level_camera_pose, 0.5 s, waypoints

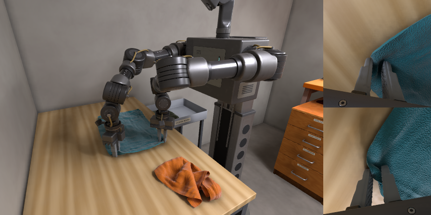R -204 505 668, 0 100 0, 27 0 96, 16. L 4 505 776, 0 100 0, -96 0 27, 16. Base. Camera 1320, 0 39 92, 100 0 0
R449626417500600500527500596016 L501626444500600500404500527016 B500500500

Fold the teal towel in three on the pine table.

R449627419500600500527500596004 L499627445500600500404500528003
